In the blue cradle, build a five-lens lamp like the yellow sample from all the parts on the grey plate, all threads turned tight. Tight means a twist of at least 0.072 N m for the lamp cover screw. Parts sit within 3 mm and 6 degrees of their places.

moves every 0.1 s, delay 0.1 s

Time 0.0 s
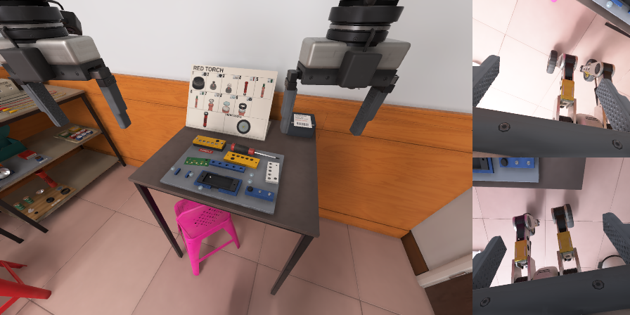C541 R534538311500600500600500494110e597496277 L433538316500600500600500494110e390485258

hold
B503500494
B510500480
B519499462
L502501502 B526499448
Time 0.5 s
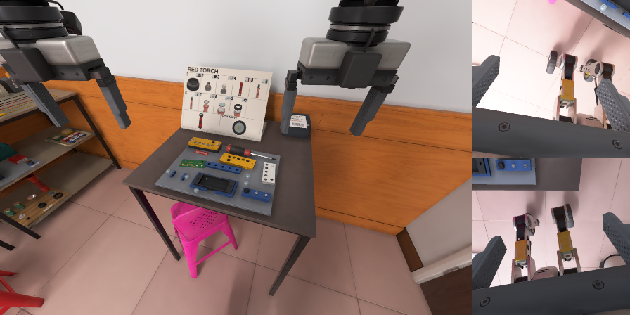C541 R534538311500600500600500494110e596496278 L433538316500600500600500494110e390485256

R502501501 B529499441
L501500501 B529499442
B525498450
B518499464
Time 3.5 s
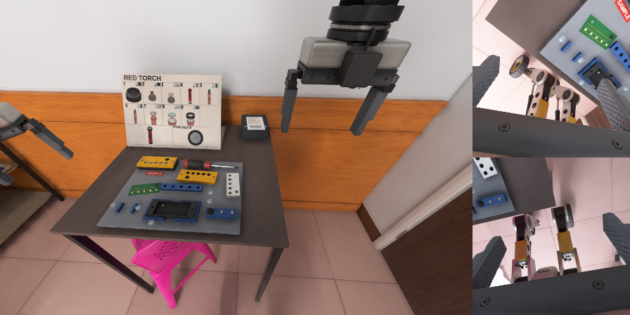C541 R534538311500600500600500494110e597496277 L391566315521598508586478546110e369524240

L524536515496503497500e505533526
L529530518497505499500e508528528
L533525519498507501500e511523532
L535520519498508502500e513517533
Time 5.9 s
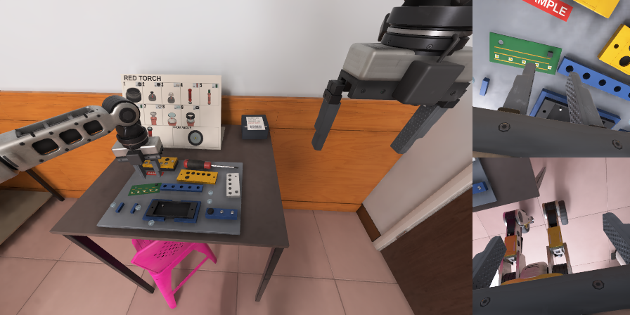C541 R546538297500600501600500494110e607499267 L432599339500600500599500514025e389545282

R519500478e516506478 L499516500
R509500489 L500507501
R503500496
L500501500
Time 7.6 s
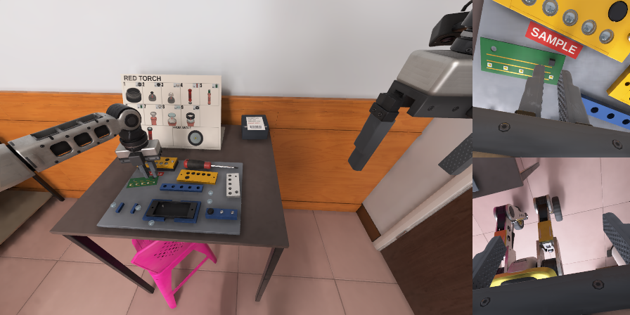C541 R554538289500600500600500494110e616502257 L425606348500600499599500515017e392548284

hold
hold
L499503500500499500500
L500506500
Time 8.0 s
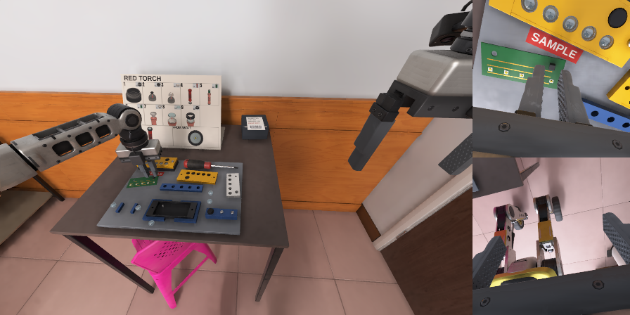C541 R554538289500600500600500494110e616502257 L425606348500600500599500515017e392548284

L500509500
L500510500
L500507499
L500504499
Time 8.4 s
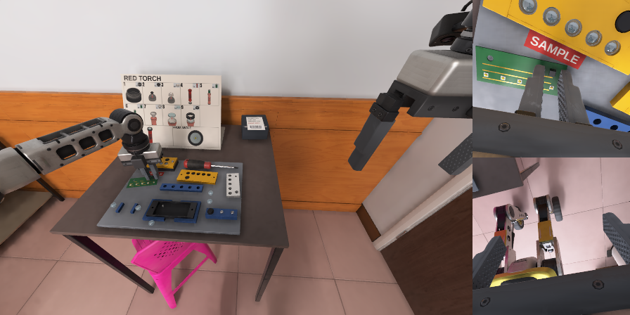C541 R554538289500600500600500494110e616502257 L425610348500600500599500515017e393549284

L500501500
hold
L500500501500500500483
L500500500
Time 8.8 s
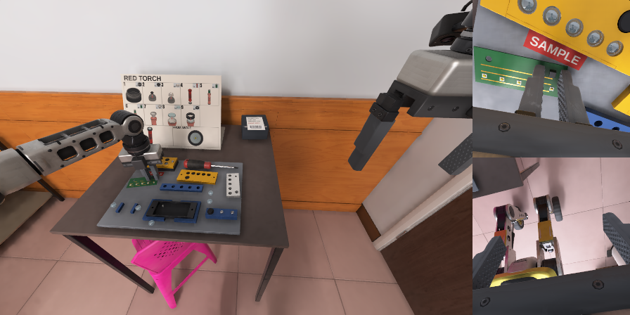C541 R554538289500600500600500494110e616502257 L425610348500600500599500515016e393550284

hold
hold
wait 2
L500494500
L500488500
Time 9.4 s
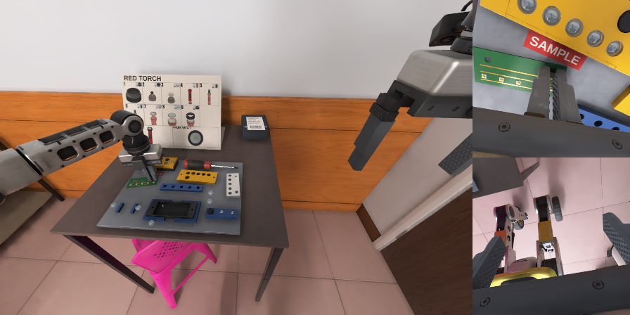C541 R554538289500600500600500494110e616502257 L425610348500600499599500515006e393550284

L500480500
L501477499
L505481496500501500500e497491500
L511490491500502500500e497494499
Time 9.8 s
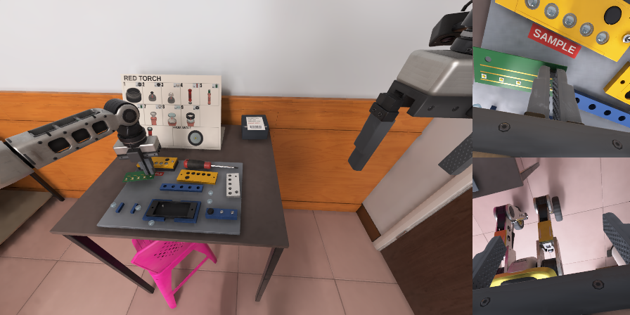C541 R554538289500600500600500494110e616502257 L425602348500600500599500515006e392547284

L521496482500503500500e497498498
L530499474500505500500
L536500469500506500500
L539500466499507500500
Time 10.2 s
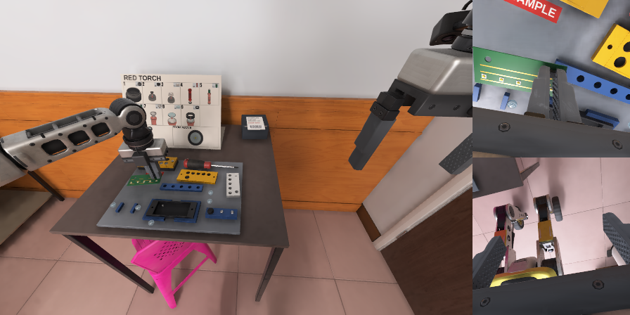C541 R554538289500600500600500494110e616502257 L436599339499600500600500509006e390545283

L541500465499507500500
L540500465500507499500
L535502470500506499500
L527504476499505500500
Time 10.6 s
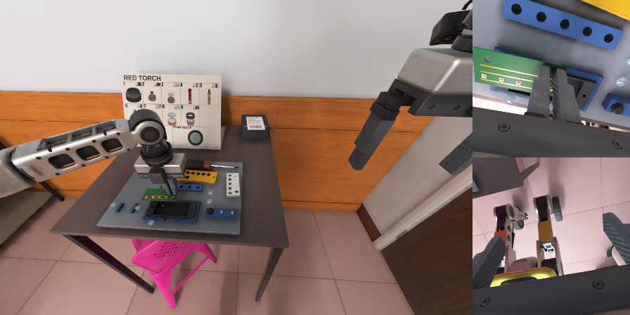C541 R554538289500600500600500494110e616502257 L452599325500600500600500500006e392548285

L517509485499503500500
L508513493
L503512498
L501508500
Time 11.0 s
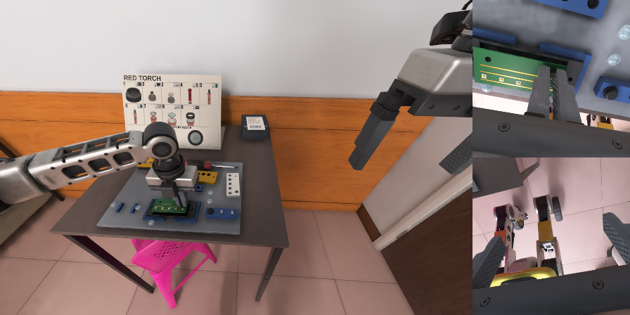C541 R554538289500600500600500494110e616502257 L460604318500600500600500495006e395551286

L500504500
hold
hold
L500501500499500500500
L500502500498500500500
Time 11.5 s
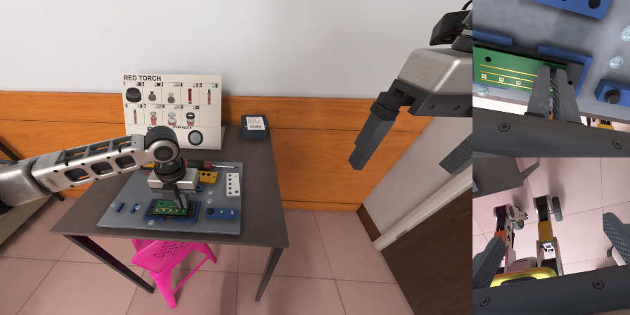C541 R554538289500600500600500494110e616502257 L460605318500600500600500495006e396552286

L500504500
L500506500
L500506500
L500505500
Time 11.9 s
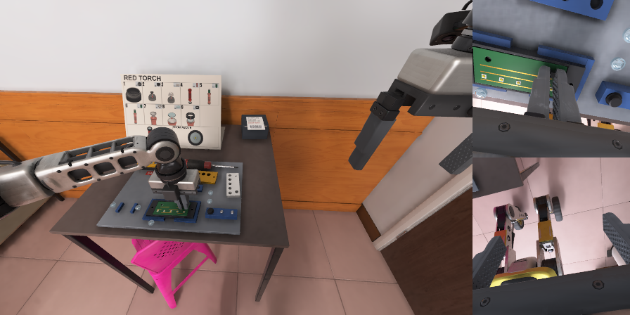C541 R554538289500600500600500494110e616502257 L460607318500600498600500495006e396553286

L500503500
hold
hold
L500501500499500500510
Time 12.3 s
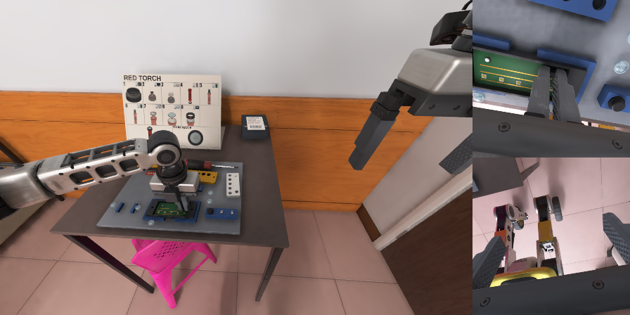C541 R554538289500600500600500494110e616502257 L460608318500600498600500495006e396553286

L500500500499500500505
hold
hold
L500498500
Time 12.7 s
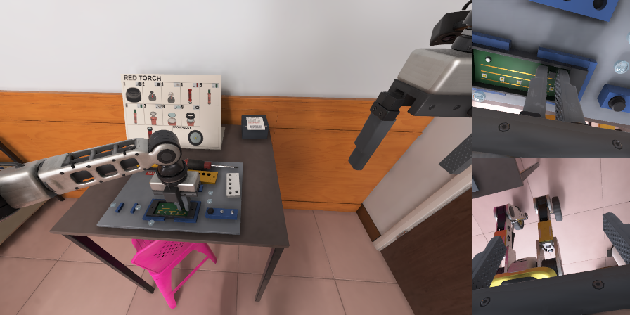C541 R554538289500600500600500494110e616502257 L460608318500600497600500495011e396553286

L500492500
L501485501501500500540
L504480503500500500540e502489506
L511483507500499500540
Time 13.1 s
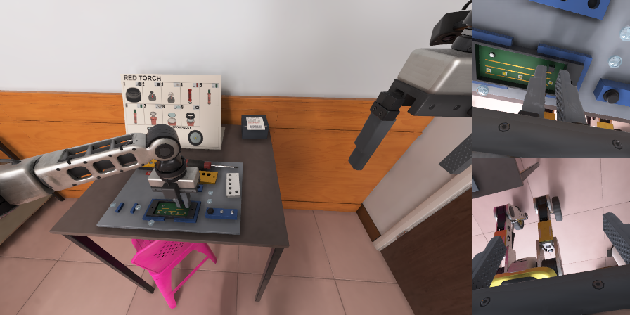C541 R554538289500600500600500494110e616502257 L461604318500600498600500495029e396552287

L522490514
L532496521500498500500
L540499527501497500500
L544500529501496500500
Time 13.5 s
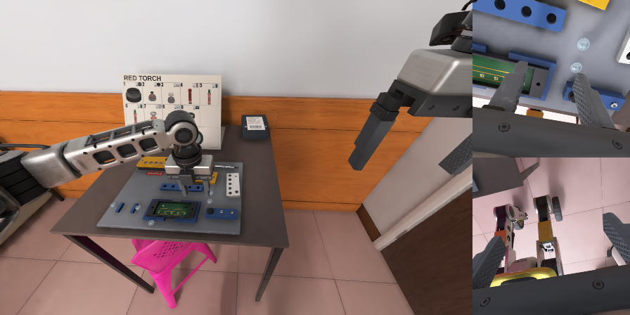C541 R554538289500600500600500494110e616502257 L472600326500600498600500498053e405551294

L545500529501496500500
L541502526502497500500
L534504522502498500500
L524508516501498500500
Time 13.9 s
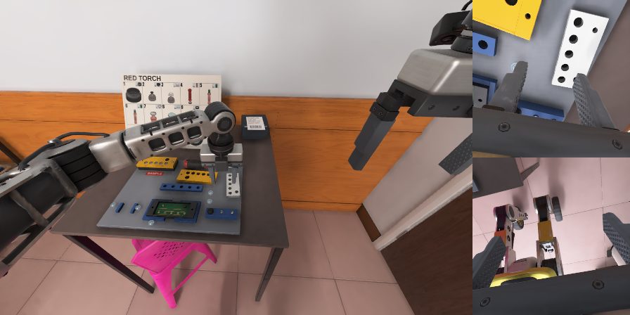C541 R554538289500600500600500494110e616502257 L490600337500600499600500503053e425551302

L513512509
L505513503
L501509501
L500504500
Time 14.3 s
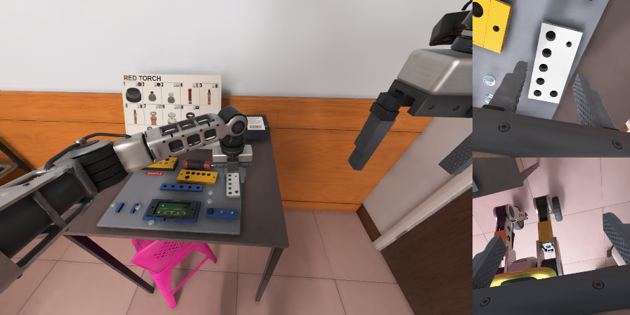C541 R554538289500600500600500494110e616502257 L496605341499600499600501504053e434552304

hold
L499501500
hold
L500500500
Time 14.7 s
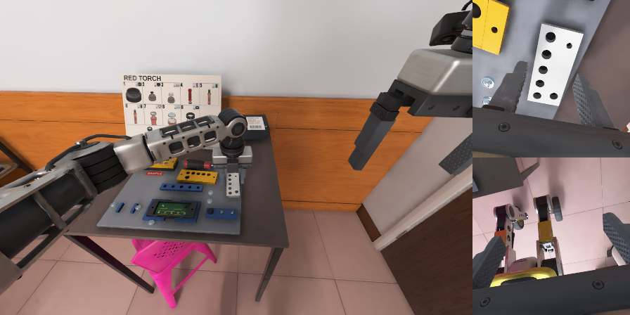C541 R554538289500600500600500494110e616502257 L495606341500600500600500504053e434553303

L500501500
L500503500
L500506499
L500507499
L500506500
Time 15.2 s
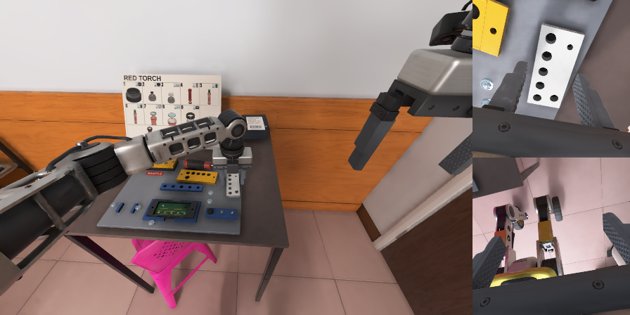C541 R554538289500600500600500494110e616502257 L495607341500600500600500504053e434553303

hold
hold
L501500500500500500481
hold
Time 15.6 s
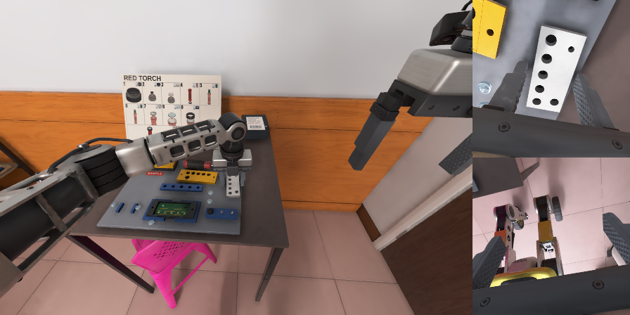C541 R554538289500600500600500494110e616502257 L495609341500600500600500504053e434554303

L500500500
hold
hold
hold
L500495500
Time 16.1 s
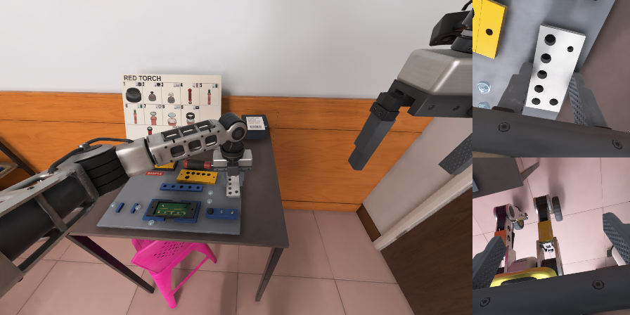C541 R554538289500600500600500494110e616502257 L496609341500600500600500504042e434554303

L500488500e497491502
L500480500
L499476500500499500500
L494481497500495500500
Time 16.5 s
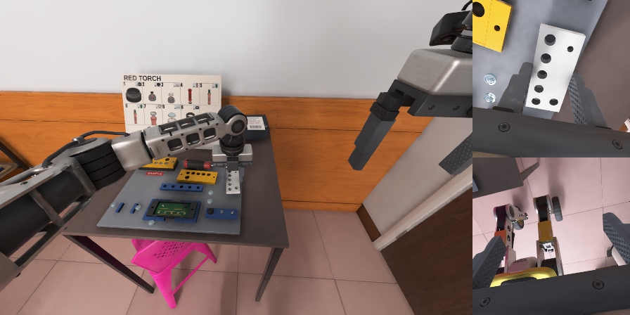C541 R554538289500600500600500494110e616502257 L495603341500600500600500504042e434551304

L487489493500488500500
L476496487500477500500
L466499481500467500500
L458500476500460500500
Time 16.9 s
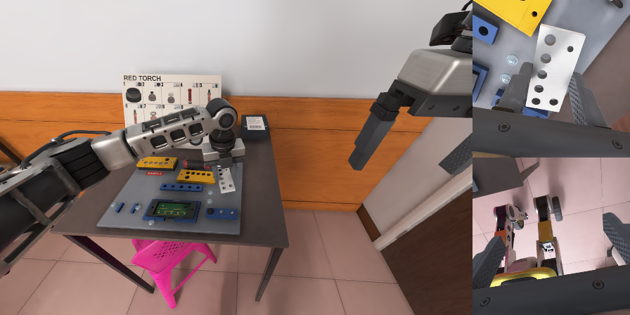C541 R554538289500600500600500494110e616502257 L487598336500600500595500530042e427550303

L454501474499456500500e453506479
L452501474499454500500
L453500474499454500500
L457500476499457500500
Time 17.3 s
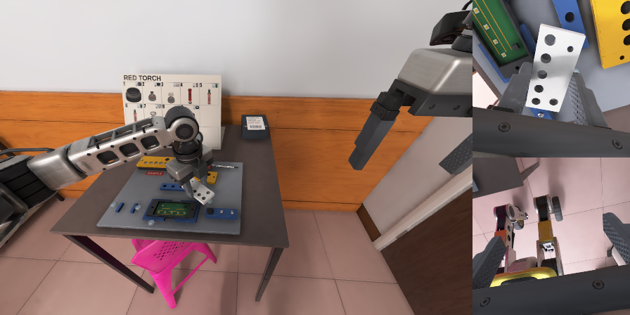C541 R554538289500600500600500494110e616502257 L467598325500600500556500583042e406553294

L462502479500463500500
L473506485500473501500
L484510491499483500500
L492512496499492500500
